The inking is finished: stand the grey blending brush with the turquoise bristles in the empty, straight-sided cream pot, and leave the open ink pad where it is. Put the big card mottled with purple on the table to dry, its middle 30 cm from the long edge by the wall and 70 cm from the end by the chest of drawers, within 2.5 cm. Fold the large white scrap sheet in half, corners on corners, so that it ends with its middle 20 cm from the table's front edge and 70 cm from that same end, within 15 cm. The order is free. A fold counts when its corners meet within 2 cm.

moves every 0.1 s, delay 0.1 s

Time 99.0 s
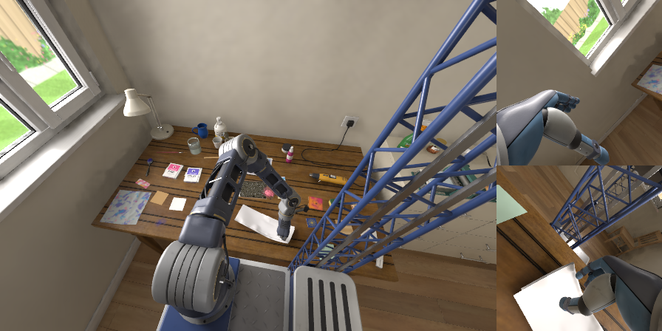C551 R544725334504599517477517404026t513513605i513566606m505537563r492534555e494613358 L368591278500600500599500483080t513510603i518411604m503411605r489410602e445522213

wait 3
Rt503502500i500503500
Rt524515498i501518498m499500512r500499506
Rt541533488i504535490m498524538r499507528
Rt540549473i506542482m498569537r496541545
Rt517556463i508535479m499585511r494579526
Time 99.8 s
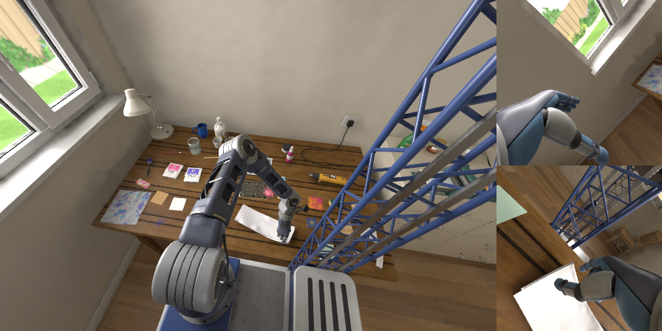C551 R544725334504599517477517404023t546533600i515592601m504546592r491535575e494613358 L368591278500600500599500483080t513510603i518411604m503411605r489410602e445522213

Rt490547467m500564488r495577499
Rt485526482i504509491r497546484
Rt491508495i501501499m501507494
Rt498501500i499486509m500493504r500500499
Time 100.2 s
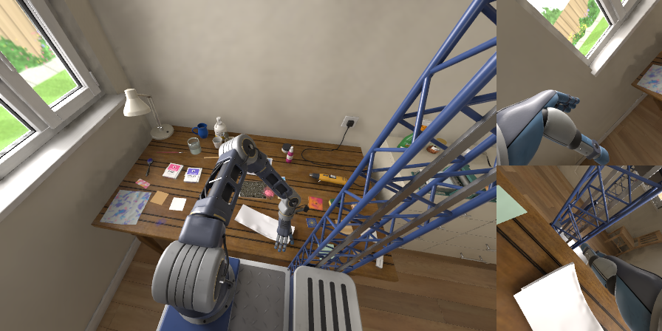C551 R544725334504599517477517404023t549586563i522619582m503624591r485617587e494613358 L368591278500600500599500483080t513510603i518411604m503411605r489410602e445522213

Rt503497502i498465512m500473510r502483509
Rt504496503i498457504m500457506r503463509
Rt504496503i499466496m501459497r503457500
Rt504497501i499483495m500476494r502467493
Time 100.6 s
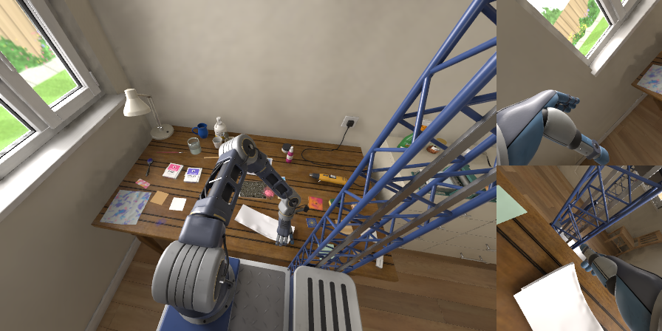C551 R544725334504599517477517404000t552583565i520579593m504588600r488589597e494613358 L368591278500600500599500483080t513510603i518411604m503411605r489410602e445522213

Ri500493497
Rt501499501m500496498
Rt500499501i500499499
R498498501500501498500
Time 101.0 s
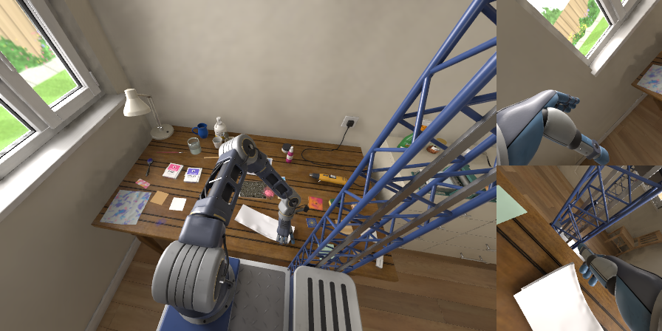C551 R544725334504599517477517404000t554581567i520568588m504571594r489566589e494613358 L368591278500600500599500483080t513510603i518411604m503411605r489410602e445522213

R493497504500503495500
R487496508500505491500
R481495512500506487500
R476498514501507485500
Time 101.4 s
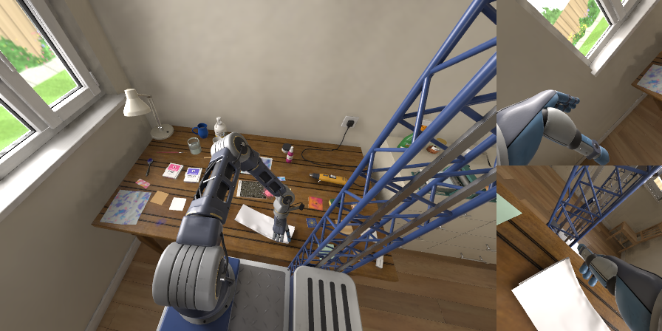C551 R540724336516597516474520406000t554580567i520568588m504570594r489566589e487612359 L368591279500600500599500483080t513510603i518411604m503411605r489410602e445522213

R472504514500508484500
R470510514500508484500
R468515514500507484500
R473518512500506487500
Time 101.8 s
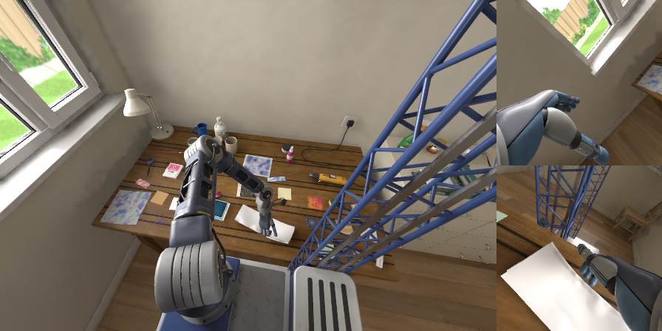C551 R529726343541590513469527409000t554580567i520568588m504570594r489566589e465616359 L368591279500600500599500483080t513510603i518411604m503411605r489410602e445522213

R482518508500504491500
R491517504500503495500
R497514501 L502499499
R500510499
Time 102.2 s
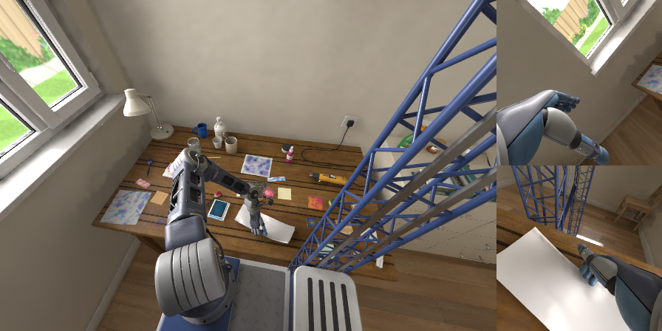C550 R520734347552585510467531411000t554580567i520568588m504570594r489565588e448628356 L366590279500600500599500484080t513510603i518411604m503411605r489410602e444521214

R501507500
R501506499m500501500r499501501
Rr499502501 L501499499
Rm500502500
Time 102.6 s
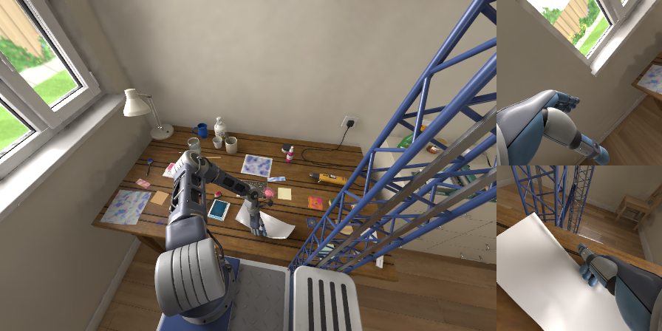C551 R522736346552585510466530411000t554580567i520568588m504569593r490564588e451630355 L368591279500600500599500483080t513510603i518411604m503411605r489410602e445522213

hold
Rm499503501r499503501
Rr498504502
R500502499
